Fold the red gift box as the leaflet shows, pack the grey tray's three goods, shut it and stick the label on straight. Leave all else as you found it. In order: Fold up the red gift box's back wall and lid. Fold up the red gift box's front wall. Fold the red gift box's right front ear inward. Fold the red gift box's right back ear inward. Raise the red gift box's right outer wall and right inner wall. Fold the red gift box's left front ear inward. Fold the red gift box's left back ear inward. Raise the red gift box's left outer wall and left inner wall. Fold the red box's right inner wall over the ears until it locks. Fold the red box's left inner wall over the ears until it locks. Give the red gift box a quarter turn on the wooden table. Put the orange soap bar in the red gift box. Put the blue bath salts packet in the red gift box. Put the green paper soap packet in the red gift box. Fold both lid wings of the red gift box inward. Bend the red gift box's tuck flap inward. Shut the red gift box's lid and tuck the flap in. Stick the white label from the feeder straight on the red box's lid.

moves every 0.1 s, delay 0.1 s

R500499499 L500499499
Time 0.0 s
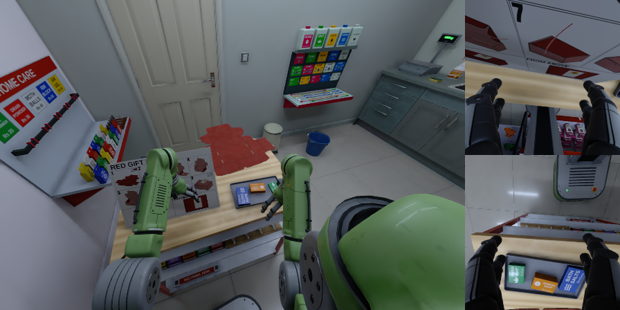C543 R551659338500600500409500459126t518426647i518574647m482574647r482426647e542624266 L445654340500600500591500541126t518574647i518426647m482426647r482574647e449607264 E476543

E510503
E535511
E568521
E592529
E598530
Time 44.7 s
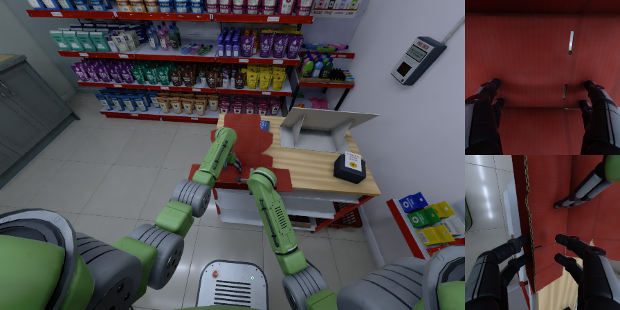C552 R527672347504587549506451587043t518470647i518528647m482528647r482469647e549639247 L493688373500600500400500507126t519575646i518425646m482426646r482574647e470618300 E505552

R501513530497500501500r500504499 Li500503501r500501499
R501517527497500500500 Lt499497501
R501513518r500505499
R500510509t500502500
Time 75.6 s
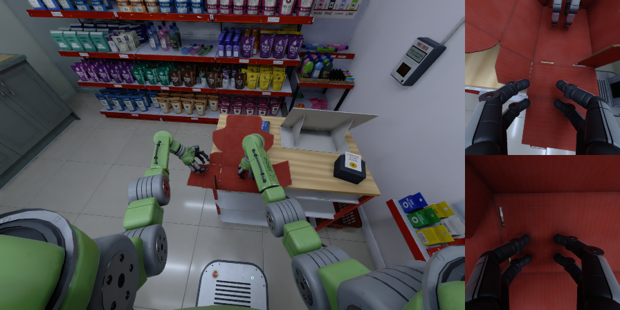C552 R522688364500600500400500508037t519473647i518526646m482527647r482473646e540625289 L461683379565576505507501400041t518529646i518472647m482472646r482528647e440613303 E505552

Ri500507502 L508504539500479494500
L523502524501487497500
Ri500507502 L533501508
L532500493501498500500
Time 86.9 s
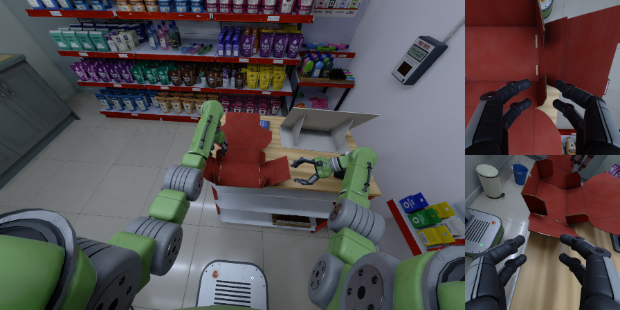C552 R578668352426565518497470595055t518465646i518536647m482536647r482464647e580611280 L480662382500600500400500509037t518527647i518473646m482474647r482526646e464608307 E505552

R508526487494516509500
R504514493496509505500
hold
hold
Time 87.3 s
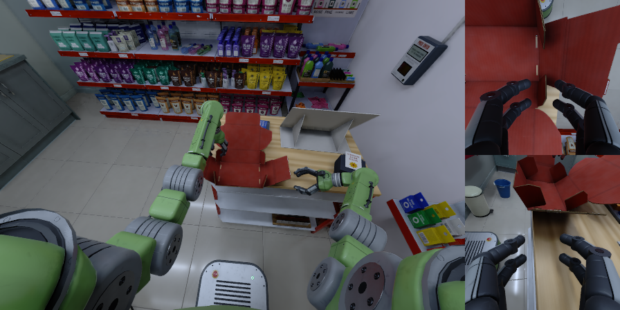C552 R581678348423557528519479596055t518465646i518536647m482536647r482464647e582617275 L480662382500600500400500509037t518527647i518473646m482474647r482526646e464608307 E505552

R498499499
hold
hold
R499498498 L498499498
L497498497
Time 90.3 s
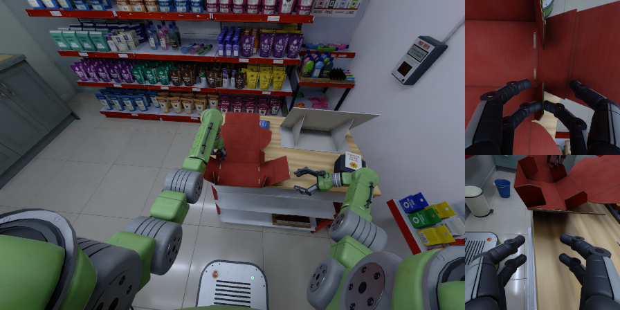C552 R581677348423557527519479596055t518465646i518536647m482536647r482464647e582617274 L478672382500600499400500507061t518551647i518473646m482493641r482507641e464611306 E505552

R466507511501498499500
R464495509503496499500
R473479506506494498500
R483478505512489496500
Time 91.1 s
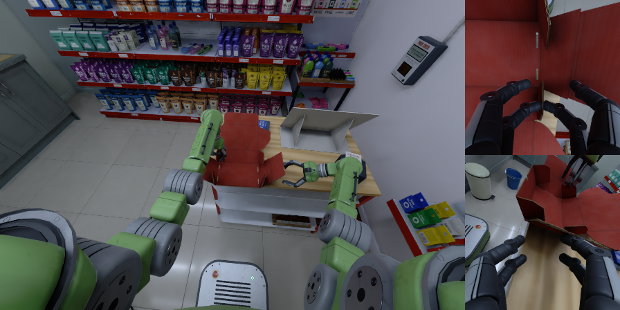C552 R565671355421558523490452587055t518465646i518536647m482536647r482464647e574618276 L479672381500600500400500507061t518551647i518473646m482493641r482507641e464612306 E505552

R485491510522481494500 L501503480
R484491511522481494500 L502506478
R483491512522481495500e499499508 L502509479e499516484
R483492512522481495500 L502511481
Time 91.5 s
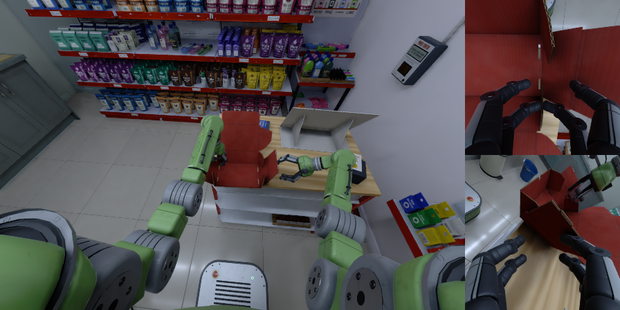C552 R559668359420558519464430562055t518465646i518536647m482536647r482464647e573618280 L480674374500600500400500507061t518551647i518473646m482493641r482507641e464616299 E505552

R482493513522480495500 L501513483
R481493513522481495500 L501512486
R480494512521482496500i500501499 L501511489
R483495509518484497500 L501507494
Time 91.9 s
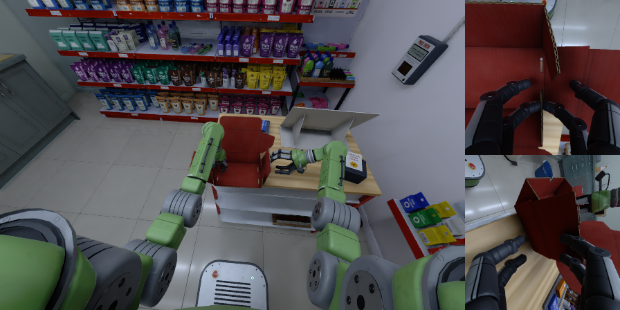C552 R552664365419557515447419525055t518465646i518536647m482536647r482464647e572617285 L480677368499600500400499507061t518551647i518473646m482493641r482507641e463621293 E505552

R487496506514488497500
R492498503508494498500i500501500
hold
Ri500501501
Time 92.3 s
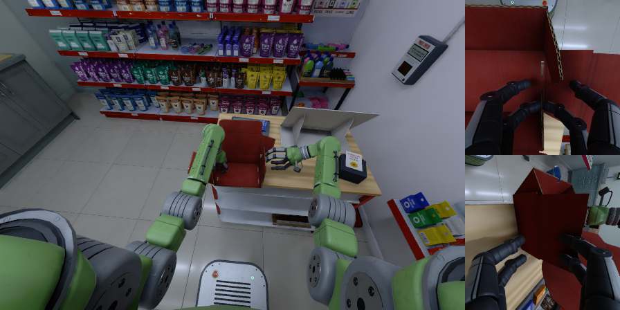C552 R547663368419558513442418503055t518465646i518536646m482536647r482464647e570618288 L481678367500600500400500507061t518551647i518473646m482493641r482507641e463622291 E505552

hold
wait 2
Lt500479500i500506502
Lt500481502i500514496
Lt500475498i500514496
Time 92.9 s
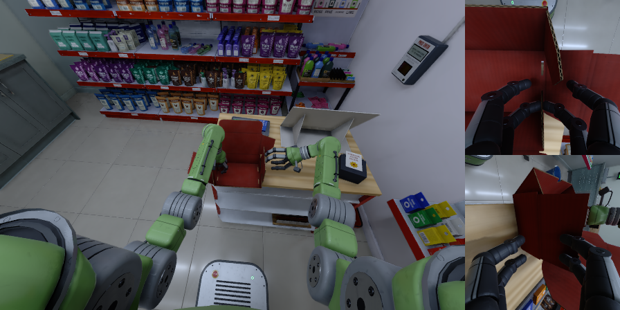C552 R547663368419558513442418503055t518465646i518536647m482536647r482464647e570618288 L481678367500600500400500507048t518540648i518476647m482493641r482507641e463622292 E505552

Lt500477496i500514495
Lt500478495i500513495
Lt500481496i500512495
Lt500483495i500511495
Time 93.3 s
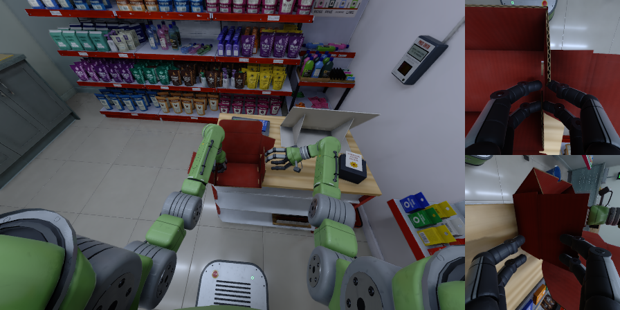C552 R547663368419558513442418503055t518465646i518536647m482536647r482464647e570618288 L481678367500600500400500507003t518512644i518494641m482493641r482507641e463622292 E505552

Lt500483494i500511495
hold
Lt500484492
Lt500482491
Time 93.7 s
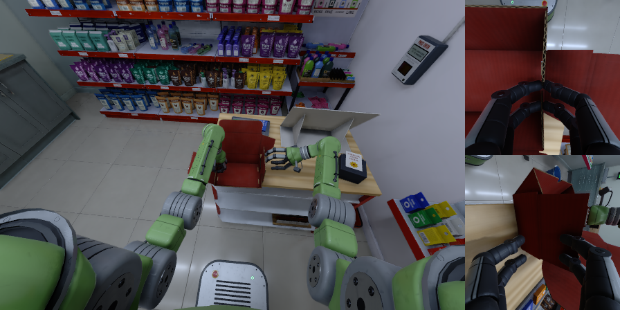C552 R547663368419558513442418503055t518465646i518536647m482536647r482464647e570618288 L481678367499600500400499507000t518506644i518493642m482493641r482507641e463622292 E505552

L499501499t500483491i500514493
hold
R498499499i500501500 L499502499500500499500t500488494i500510496m500508497r500492497
R495499499500499500500 L500505499501500499500i500509496m500507497r500493497
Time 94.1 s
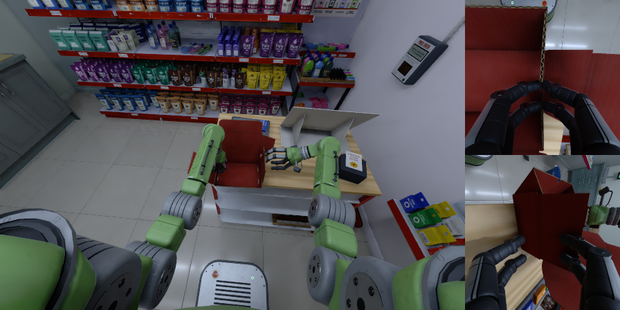C552 R547663368419558513442418503055t518465646i518536647m482536647r482464647e570618288 L481678367500600500400500507000t518504644i518491642m482493641r482507641e463622291 E505552

R493499499 L500508499502500500500
R494500500 L500513499503500500500t500489494i500512495
R497500500 L500517499504500500500
L499520498504500500500i500511496
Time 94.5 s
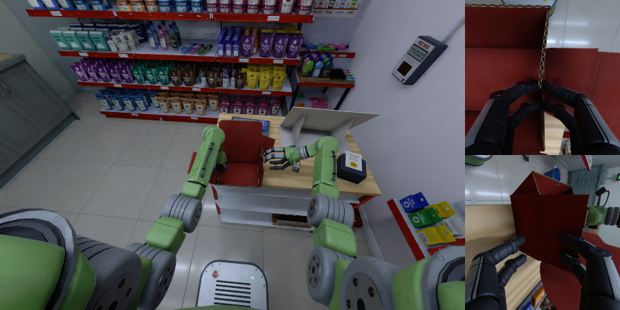C552 R546663368419558512442418503055t518465646i518536647m482536647r482464647e569618289 L481680368500600505400500507000t518503644i518490642m482493641r482507641e463624290 E505552

L499521497504499500500
L499521496504499499500
L499521495503500500500
L498519495502500500500
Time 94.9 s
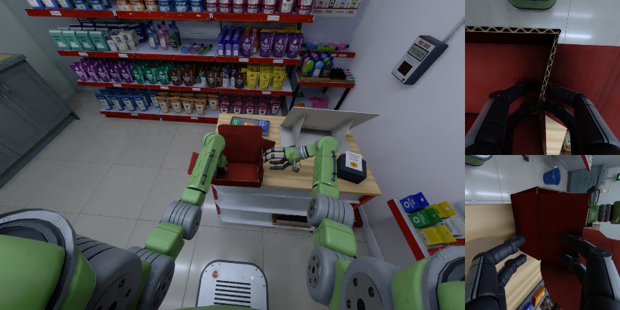C552 R546663368419557512442418503056t518465646i518536646m482536647r482464647e569618288 L482685368501599512400500505000t517502643i518488643m482493640r482507641e462627286 E505552

L498516494502500500500
hold
Lt501495497
hold
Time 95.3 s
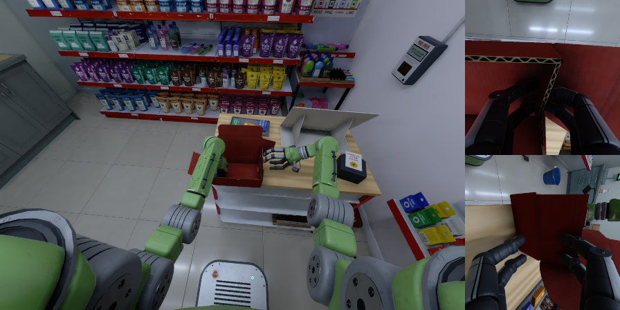C552 R546663368419557512442418503055t518465646i518536646m482536647r482464647e569618289 L482687369501599515400500505000t517502643i518488643m482493640r482507641e462629284 E505552

Ri500501501
hold
Li500508497m500505498r500495498
Ri500501500
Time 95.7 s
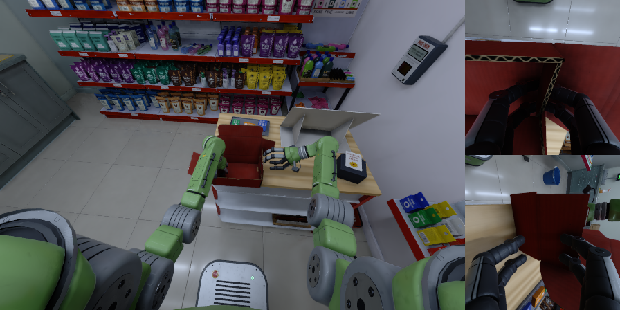C552 R546663368419557512442418503056t518465646i518536647m482536647r482464647e569618289 L482687369501599515400500505000t517502642i518488643m482493640r482508641e462629284 E505552

R498500500
hold
hold
R499499500 L498508495503500500500
L499505495507500500500
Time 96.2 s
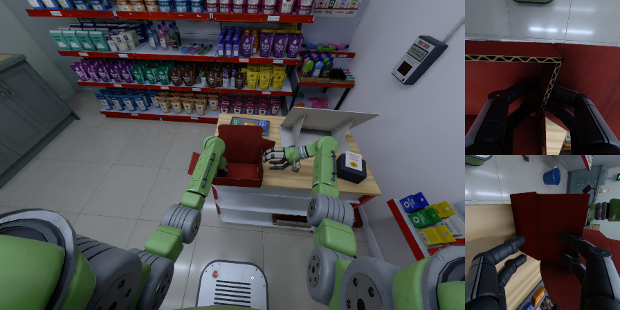C552 R545663368419557512442418503056t518465646i518536647m482536647r482464647e569618289 L482687369501599516400500505000t517502642i518488643m482493640r482508640e462629284 E505552

L499502496509501500500
L499499497509501500500
L499499498507500500500
Ri500500499 Li500505498m500505498
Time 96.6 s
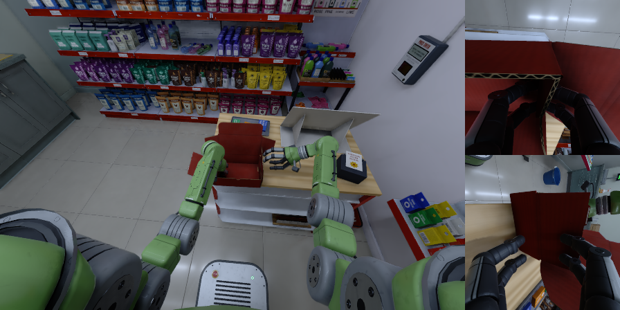C552 R546663368419558512442418503056t518465646i518536647m482536647r482464647e569618288 L482686368502596527400500506000t518502643i518488643m482493641r482508641e461633277 E505552

L499500499
Lt500495498m500504498
Ri500501500 Li500506498r500495498
hold
R496500498499499498500
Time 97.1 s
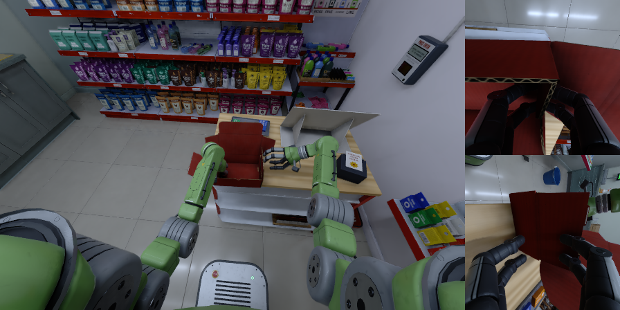C552 R546663368419558512442418503055t518465646i518536646m482536647r482464647e569618288 L482686368501596528400500506000t518502643i518487643m482493641r482508641e461633276 E505552

R489502498498498493500i500501501
R482503498497497487500
R477505497496496482500
R477506498496497479500
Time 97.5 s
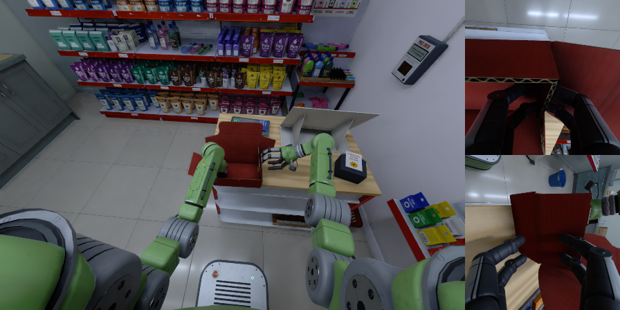C552 R542664367424565508435424503056t518465646i518536646m482536647r482464647e566617288 L482686368501596529400500506000t518502643i518487643m482493641r482508641e460633276 E504552

R481508499497498478500
R486509499498499477500
R489511500498499477500
R493514500499500477500
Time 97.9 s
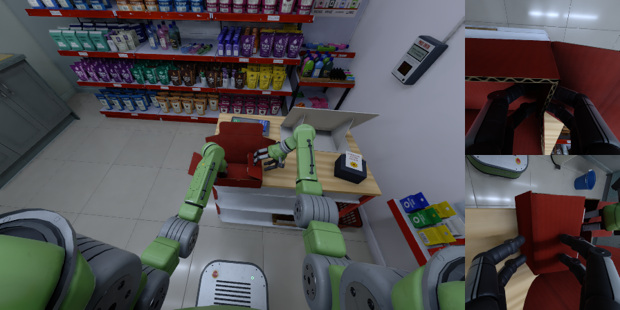C552 R536668367447585503415447504056t518465646i518536647m482535647r482464647e558617289 L482686368501596529400500506000t518502643i518487643m482493641r482508641e461633276 E505552

R496518499499500477500
R500519498499500479500
R503517499499500483500
R504513499499500488500
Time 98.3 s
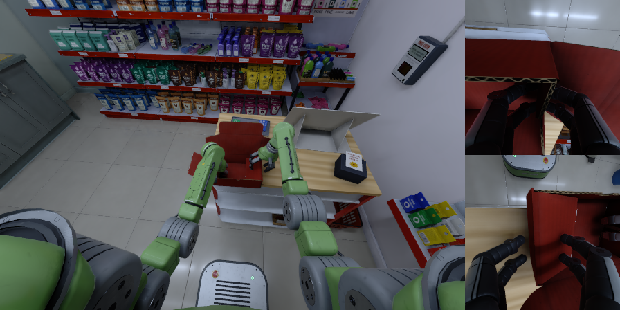C552 R535674367476597501403476504056t518465646i518537647m482536647r482464647e551618289 L482686368501596529400500506000t518502643i518487643m482493641r482508641e461633276 E505552

R502506499500500494500
Ri500499500
hold
hold
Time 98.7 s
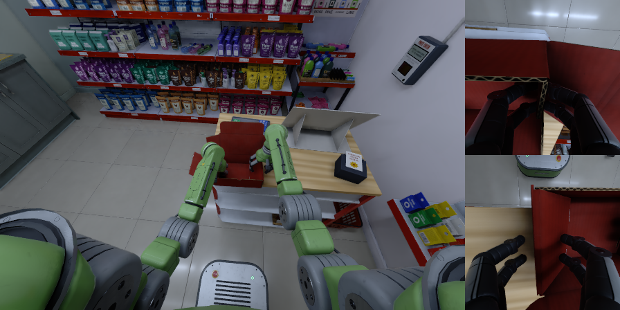C552 R536678367486599501401486505056t518465646i518537647m482536647r482464647e549618290 L482686368502596529400500506000t518502643i518487643m482493641r482508641e461633276 E505552

hold
Rt500501500r500502500
Rt500505500r500505500
R501500499
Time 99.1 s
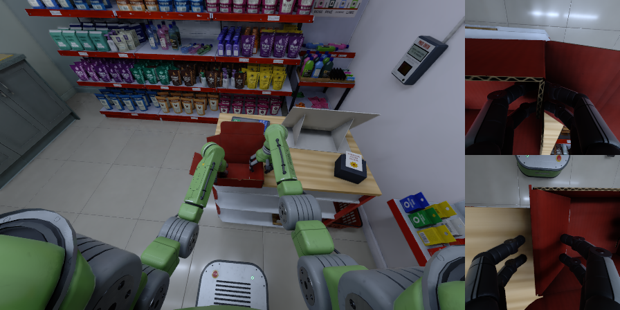C552 R536678367486599501401486505056t518465646i518536647m482536647r482465647e549618290 L482686368502596529400500506000t518502643i518487643m482493641r482508641e461633276 E505552

Rt500505500r500505500
Rt500505500r500505500
Rt500505500r500505500
Rt500505500r500505500
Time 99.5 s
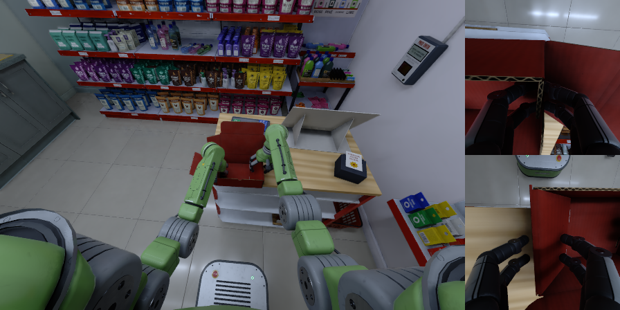C552 R536678367486599501401486505049t518472646i518537647m482536647r482471647e549618290 L482686368502596529400500506000t518502643i518487643m482493641r482508641e461633276 E505552

Rt500505500r500505500
Rt500505500r500505500
Rt500505500r500505500
Rt501500500r500505500
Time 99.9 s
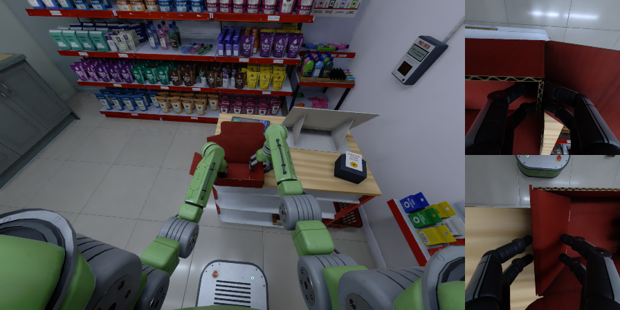C552 R536678367486599501401486505043t518478647i518537647m482536647r482476647e549618289 L482686368502596529400500506000t518502643i518487643m482493641r482508641e461633276 E505552

Rr500505500
Rt500508497i500487498m500487498r500511496
Rt500519493i500472493m500472493r500525489
Rt500527487i500460485m500460485r500537479
Rt500523489i500469488m500469488r500533482
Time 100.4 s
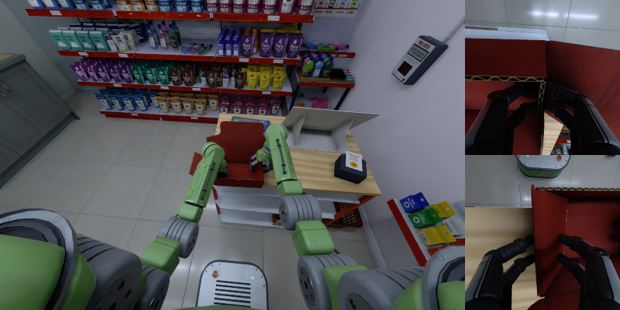C552 R536678367486599501401486505029t518483645i518528645m482528645r482483645e549618289 L482686368501596529400500506000t518502643i518487643m482493641r482508641e461633276 E505552

R498499499t500518493i500478491m500478491r500527486
Rt500515494r500524488
R499499499r500524488
Rt500515492i500479490
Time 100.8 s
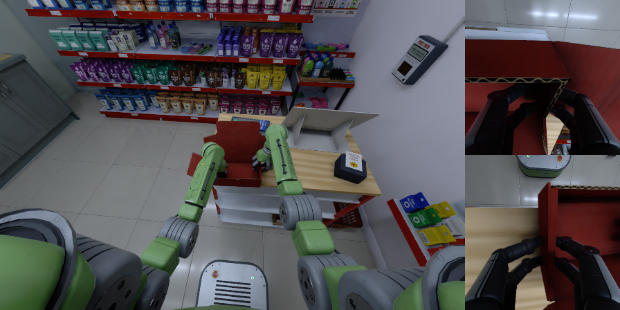C552 R537678367487599501401487505004t519495642i518515642m482514642r482495641e548618289 L482686368501596528400500506000t518502643i518487643m482493641r482508641e461633276 E505552

R499499499m500479490r500524486
R499499499
R499499499
R500499499
hold
R500499499
hold
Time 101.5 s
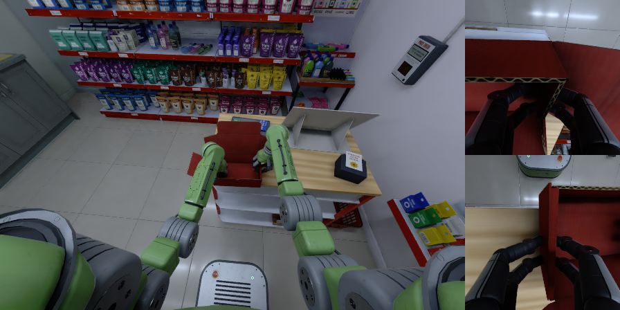C552 R538678367486599501401486505004t519496642i518515643m482515643r482496642e549619289 L482686368501596528400500506000t518502643i518487643m482493641r482508641e461633276 E505552

R501499499
hold
R502498499500500502500
R502498499500500505500i500477489m500478489r500523487
R502498499501500507500
R502498499501500508500
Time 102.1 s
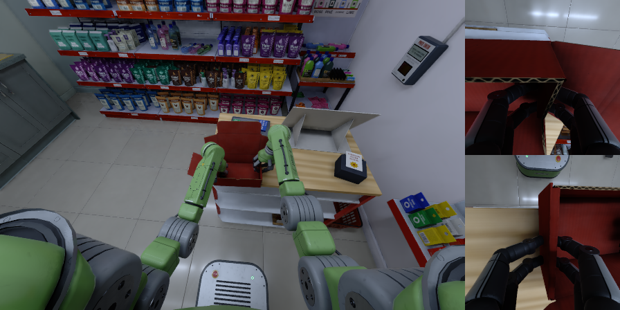C552 R538678367483599501402483505004t519496642i518516643m482515643r482496642e550619289 L482686368502596529400500506000t518502643i518487643m482493641r482508641e461633276 E505552

R502497499500500508500
R502497499500500508500t500513493i500476487m500476487r500522487
R501498499501500508500
R502498498501500508500
